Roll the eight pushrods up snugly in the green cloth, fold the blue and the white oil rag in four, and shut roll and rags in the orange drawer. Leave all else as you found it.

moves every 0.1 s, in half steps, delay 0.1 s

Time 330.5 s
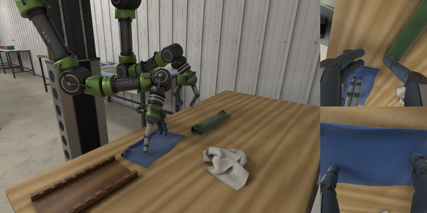C520 R493602430500600501544499590126t500425645i512574646m488574647e415546452 L529579476500600500592500461033t500526646i512475647m488475646e453552539

hold
hold
L497498500
hold
L494498501
hold
hold
L497498500
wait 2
R497500498
R497502498
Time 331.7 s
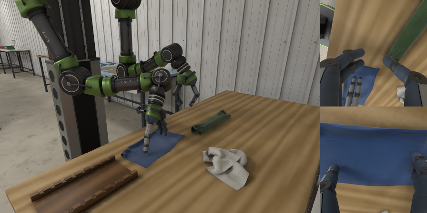C520 R493602430500600501544499590126t500425645i512574646m488574647e415546452 L528579476500600500592500461033t500526646i512475647m488475646e453552539

R497504500
R497508500
R499508502
R497510500
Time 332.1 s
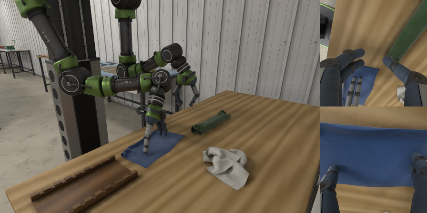C520 R493603430500600501544499590126t500425645i512574646m488574647e415546452 L528579476500600500592500461033t500526646i512475647m488475646e453552539

hold
R497506500
hold
hold
